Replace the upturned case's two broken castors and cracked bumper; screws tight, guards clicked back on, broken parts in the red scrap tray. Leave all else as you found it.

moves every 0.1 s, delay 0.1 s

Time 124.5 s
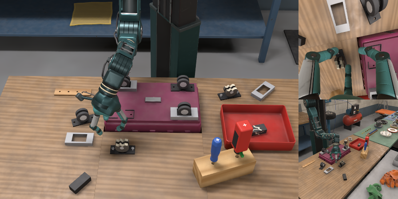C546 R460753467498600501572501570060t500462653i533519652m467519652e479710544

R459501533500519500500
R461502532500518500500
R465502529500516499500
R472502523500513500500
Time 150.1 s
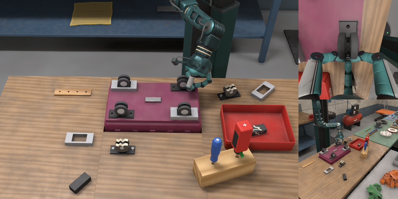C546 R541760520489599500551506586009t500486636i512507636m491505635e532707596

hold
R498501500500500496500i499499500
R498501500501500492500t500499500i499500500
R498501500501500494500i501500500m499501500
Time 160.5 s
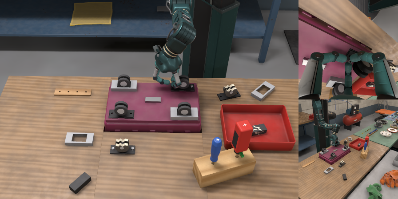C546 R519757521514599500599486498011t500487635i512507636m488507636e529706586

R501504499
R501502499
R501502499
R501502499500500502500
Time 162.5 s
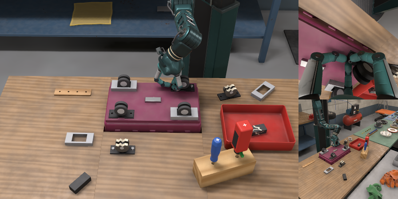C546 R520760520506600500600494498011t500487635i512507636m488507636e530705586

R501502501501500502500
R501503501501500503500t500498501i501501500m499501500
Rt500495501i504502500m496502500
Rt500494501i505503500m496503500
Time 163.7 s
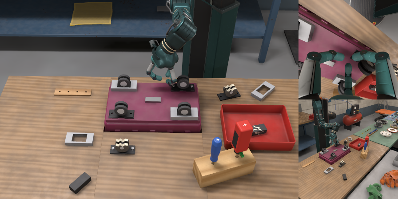C546 R511750521504600500600496501023t500480636i517510637m483510636e529705586

R456484503500494501500
R458485503500495501500
R467488502500496501500
R478492501500497501500
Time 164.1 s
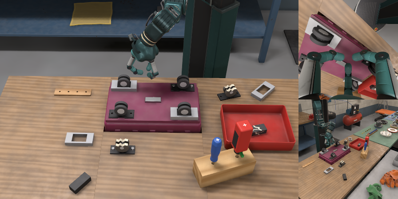C546 R493743522503600501600497509023t500480636i517510637m483510636e524705585

R489496500
hold
hold
hold
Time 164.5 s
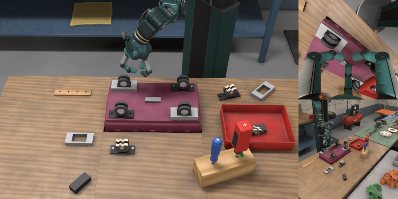C546 R489742522503600501599497511023t500480636i517510637m483510636e523705584

B502500503
B509500513
B519500528
B529501543
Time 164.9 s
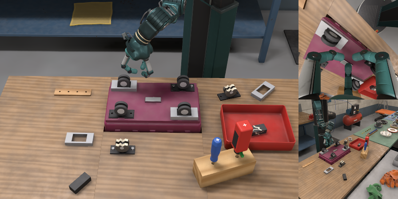C546 R490742520502600500599498513023t500480636i517510637m483510636e522705583

B537502555
B544503564
R500501498 B548503570
B550503573
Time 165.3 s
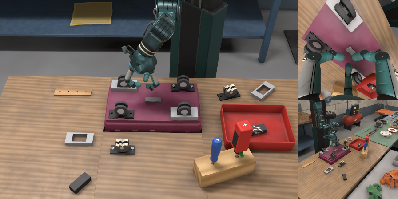C546 R494742501502600501595497530023t500480636i517510637m483510636e516705570

B550503573
B548503571
B544503565
B537502555
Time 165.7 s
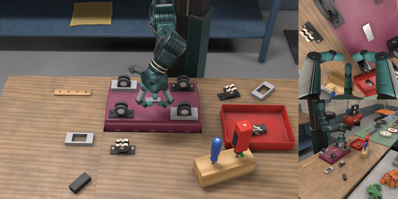C546 R504742478502600502587497550023t500480636i517510637m483510636e511705551

B529502542
B520501529
B510501514
R499499503
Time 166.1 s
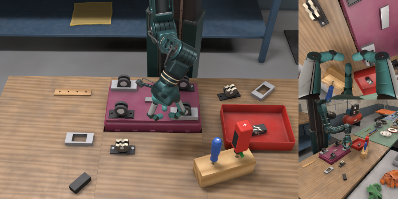C546 R512742467502600502580497559023t500480636i517510637m483510636e510705538

R499499502
hold
hold
hold
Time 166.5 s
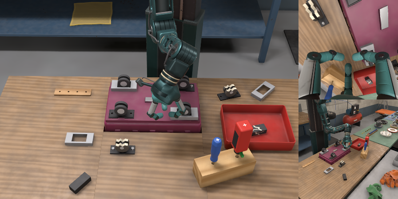C546 R512742468502600502580498559023t500480636i517510637m483510636e510705537

R500500499
hold
hold
R492505497500497500500 B500500500
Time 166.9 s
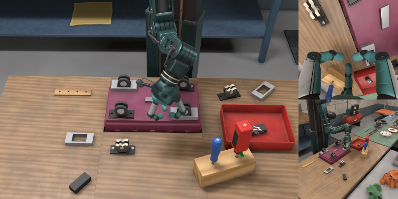C546 R512742467502600502580497559023t500480636i517510637m483510636e510705537

R483512492500493500500
R473519487499489500500
R467523484499486501500
R464525484499485501500
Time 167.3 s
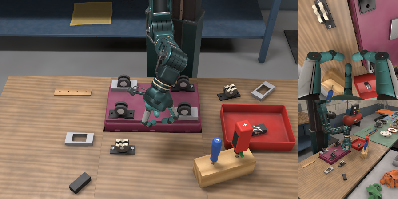C546 R503748463502600502573498569023t500480636i517510637m483510636e508705538

R465525484498485501500
R470522486498487501500
R475518488499489501500
R481513490499492501500
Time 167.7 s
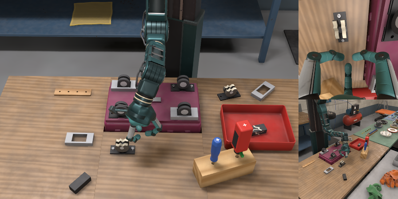C546 R490758457500600501557499582023t500480636i517510637m483510636e504705537

R487509493499494500500
R493504497499497500500
hold
hold
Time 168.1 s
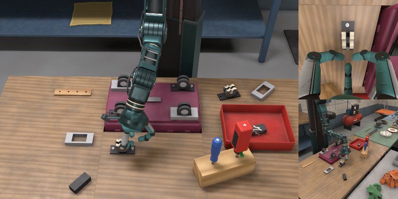C546 R485761454500600500551500586023t500480636i517510637m483510636e502704535

hold
hold
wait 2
R501510500
R502520499
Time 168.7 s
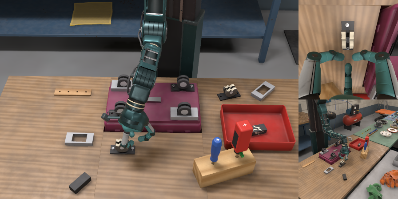C546 R485761454500600500551500586023t500480636i517510637m483510636e503704535

R501523499
R499520499500499500500
R498517500
R498514500
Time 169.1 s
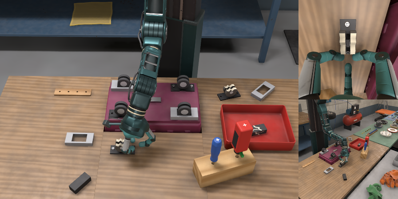C546 R485769454500600500551500586023t500480636i517510637m483510636e503704534

R499508500
hold
hold
hold
hold
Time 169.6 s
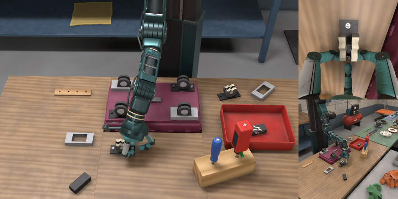C546 R485773454500600500551500586023t500480636i517510637m483510636e502704533

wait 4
R499501500t500506500i496497500m504498500
R499502500
Rt500505500i496497500m504498500
Rt500504500i496497500m504497500
Rt500501500i498499500m504497500
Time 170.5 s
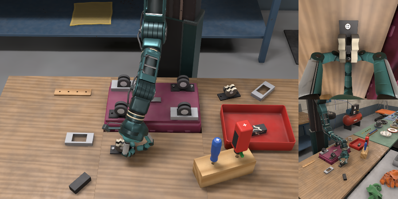C546 R485774454500600500551500586013t500486637i513508637m487508636e502704533

Rt500500499m501500499
Ri498499498m500500499
Rt500502499i497498498m501500499
hold
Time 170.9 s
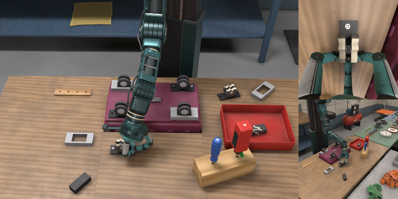C546 R485774454500600500551500586011t500486636i512507636m489506636e502704533

Ri498499499
hold
hold
R500494501
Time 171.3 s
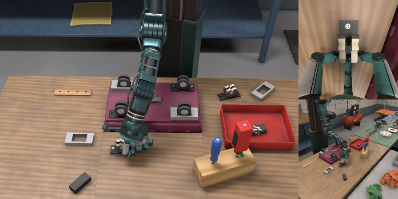C546 R485774454500600500551500586009t500487636i512507636m490506635e502704533

R500487501
R502478501
R504471504
R504467515500500504500
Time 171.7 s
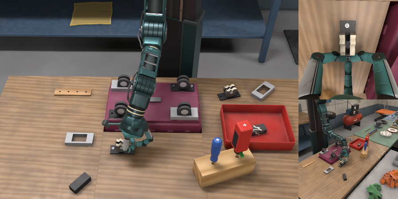C546 R485767454500600500551500586009t500487637i512507636m490506635e502704535

R502466528500501509500
R501467536501501511500
R501471540501501512500
R501482544501500511500
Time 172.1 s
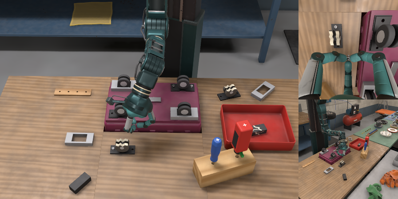C546 R486753466488599500551506586009t500487637i512507636m490506635e505706545

R500493545501500510500
R498505537501500508500
R496513526501501506500
R495516514
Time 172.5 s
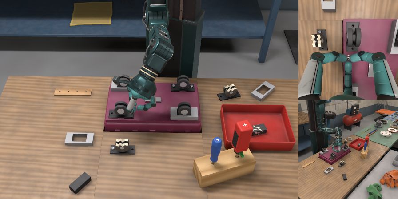C546 R485751483475597500550513586009t500487637i512507636m490506635e505707562

R495515504500500501500
R497509500
hold
R500500500
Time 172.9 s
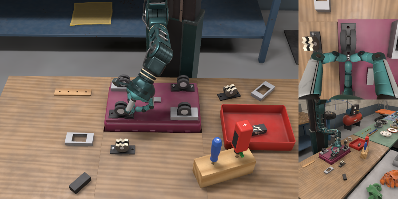C546 R483756485473596500550514585009t500487637i512507636m490506635e505707566

hold
hold
hold
hold
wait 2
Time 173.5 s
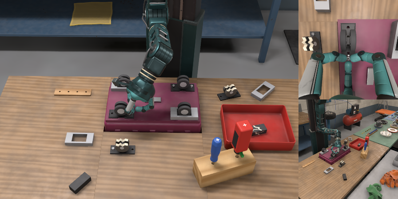C546 R483756485473596501550514585009t500487637i512507636m490506635e505707566

R499503500
R497506500
R497507500
R497506499
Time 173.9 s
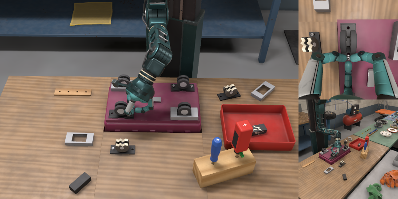C546 R483757485473596501550514585009t500487637i512507636m490506635e505707566

R498504499
R500503500
R501502500500500501500
R501502500500500500500
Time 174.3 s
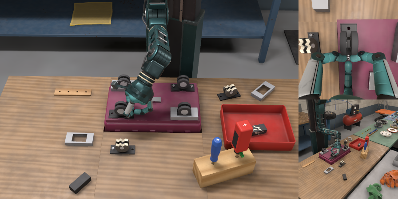C546 R482759485473596501550514585009t500487637i512507636m490506635e505707566

R500502500500500496500
R499501501500500492500
R498500500500500489500
R498500500500500489500
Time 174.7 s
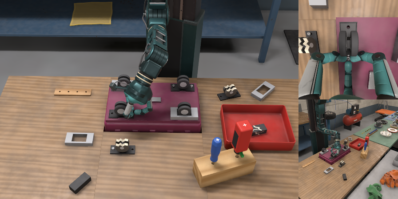C546 R482760485480598501551510585009t500487637i512507636m490506635e506707566

R499500500500500493500
R500500500500500497500
hold
hold
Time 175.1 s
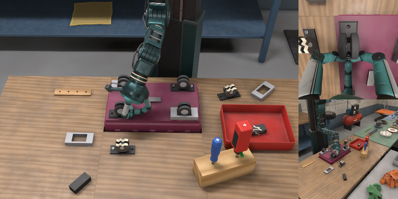C546 R482760485489599501552505585009t500487637i512507636m490506635e506707565

R499500500499499496500i499499500
R499501499499499492500t500501500i500499500
Rt500499500i501500500
R500500500500500498500t500498500m499501500
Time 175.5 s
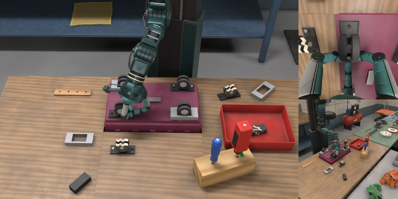C546 R482760485496600500551502586010t500487637i513507637m490506635e507707565

Rt500497500i501501499m498501500
R500498500t500497500i502501499m497502500
R501489500t500495500i504503499m495503500
R503478498500501500500i503502500m495503501
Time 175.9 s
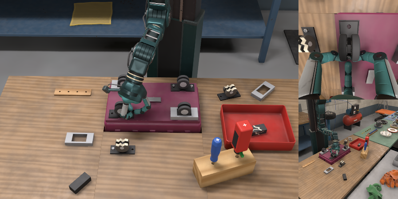C546 R482759485496600500551502586015t500483637i515508636m488507635e507707565

R505473490500506499500
R507472482500512499500
R508473475500516500500
R507475472500518500500m499501500
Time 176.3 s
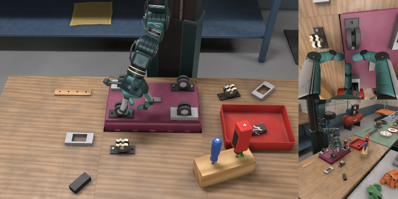C546 R485748480497600500561502579022t500480637i517510636m484509636e506707559

R504478471500518499500
R500482471500518499500
R492488469500518499500
R485495469500518499500
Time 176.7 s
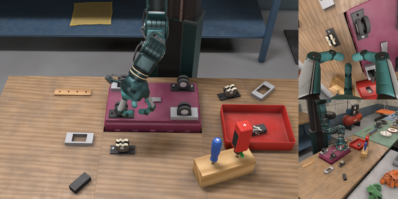C546 R486740468498600500580502560023t500480637i517510636m483510636e505706542

R480504472500518500500
R478512478500518500500
R477520486499518500500
R477525493499518500500
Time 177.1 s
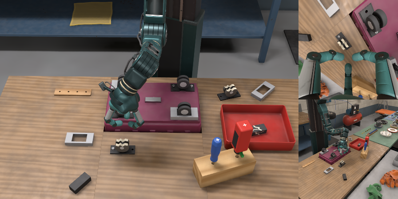C546 R477742457499600501593501537023t500480637i517510636m483510636e502702527

R478528497499518500500
R478529497499517499500
R480527497499515500500
R483523498500513500500
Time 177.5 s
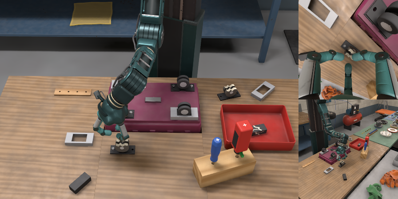C546 R468754455500600500599500512023t500480637i517510636m483510636e499699522

R488517499500510500500
R492510499499506500500
R497505500500503500500
hold
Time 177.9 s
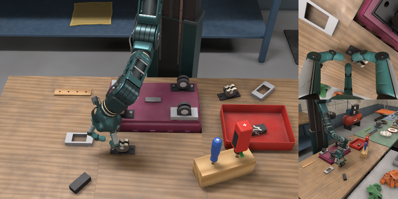C546 R463761454500600500600500499023t500480637i517510636m483510636e496697519

hold
hold
hold
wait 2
R499510499
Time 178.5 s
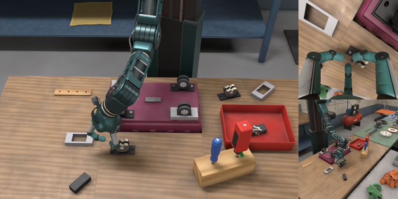C546 R463761454500600500600500499023t500480637i517510636m483510636e496697518

R499519499
R500522499499500500500
R501520499
R502518500
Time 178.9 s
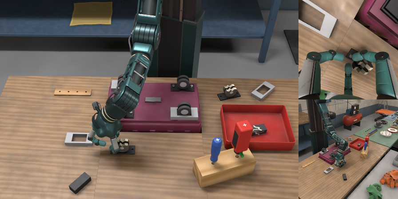C546 R463768454500600499600500499023t500480637i517510636m483510636e496696517

R502514500
R501508500
hold
hold
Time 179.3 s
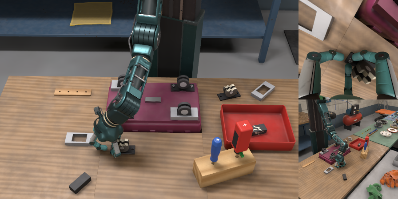C546 R464773454500600499600500499023t500480637i517510636m483510636e496696515

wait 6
R500501500t500505499i496498500m504498500
Rt500505499
R501501500t500505500i496498500m504498500
Rt500504500i496498500m504498500
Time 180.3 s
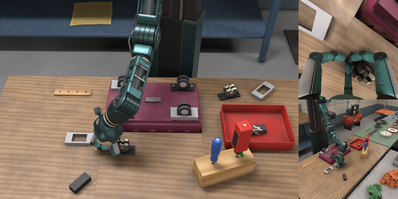C546 R464773454500600499600500499016t500484636i514508636m486508636e496696515

Ri496498500m504498500
Rt500504500i498499500m502499500
Rt500499500i499499499m501499499
Rt500499499
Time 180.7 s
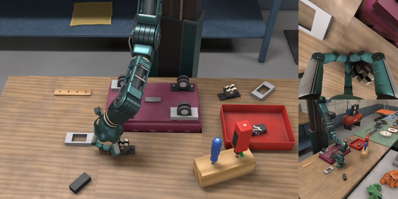C546 R464773454500600499600500499009t500488636i512507637m488507637e496696515

Rt500498500
hold
hold
hold
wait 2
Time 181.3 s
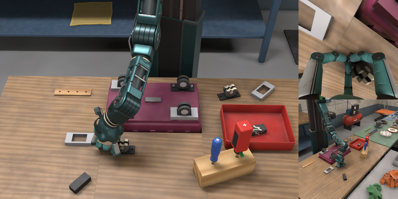C546 R464774454500600499600500499011t500486636i512507636m488507636e496696515

R499493500
R498486501
R495477502
R491473506
